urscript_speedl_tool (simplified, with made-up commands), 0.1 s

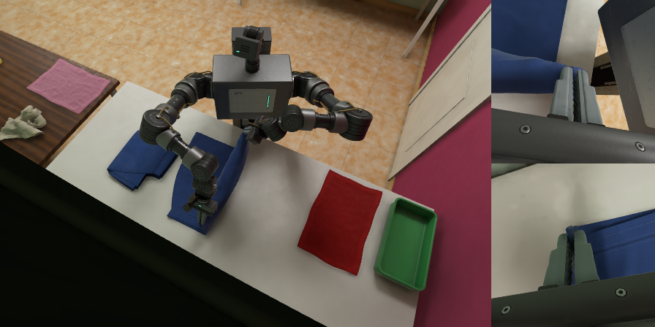R -175 1120 303, -14 88 -45, -89 8 44, 5. L 13 990 666, -48 75 46, 43 -25 87, 4. Base. Camera 1272, 1 89 45, 100 -1 0

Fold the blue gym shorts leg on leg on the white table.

right: speedl(in_tool([-0.008, 0.085, 0.018, 0.21, 0.02, 0.11]), a=5)
right: rq_move(245)
left: speedl(in_tool([0.039, -0.015, 0.090, 0.04, 0.04, 0.04]), a=5)
left: rq_move(255)
set_base([0.000, 0.000, 0.00])
